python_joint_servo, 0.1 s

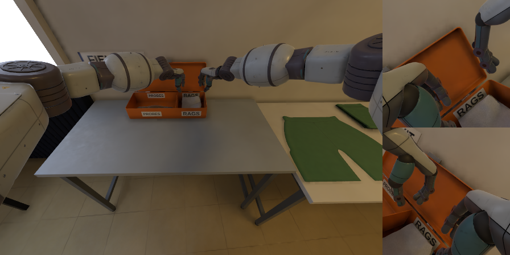R joints 121 28 -119 71 71 -16 40, 994 -77 1016, 29 16 -94, 84 43 33, 30, tips 21 33 154, 30 83 155, 6 83 155. L joints 112 26 -103 66 58 -33 50, 1019 70 998, 25 -11 -96, -94 21 -26, 29, tips 21 -33 153, 30 -83 154, 6 -83 154. Torso joints 482. Base. Head 0 45. Camera 196 0 1448, 71 0 -71, 0 -100 0
right.servo_j([2.111, 0.496, -2.071, 1.247, 1.239, -0.282, 0.703])
right.gripper.move(0.030)
right.move_thumb(0.021, 0.033, 0.154)
right.move_index(0.030, 0.083, 0.155)
right.move_middle(0.006, 0.083, 0.155)
left.servo_j([1.950, 0.447, -1.794, 1.147, 1.020, -0.580, 0.878])
left.gripper.move(0.029)
left.move_thumb(0.021, -0.033, 0.153)
left.move_index(0.030, -0.083, 0.154)
left.move_middle(0.006, -0.083, 0.154)
torso.move(0.482)
base.move(0.000, 0.000, 0.000)
head.move(0.001, 0.786)

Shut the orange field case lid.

right.servo_j([2.116, 0.512, -2.071, 1.266, 1.239, -0.275, 0.692])
right.move_middle(0.006, 0.083, 0.154)
left.servo_j([1.953, 0.453, -1.795, 1.161, 1.001, -0.586, 0.891])
left.move_thumb(0.021, -0.034, 0.153)
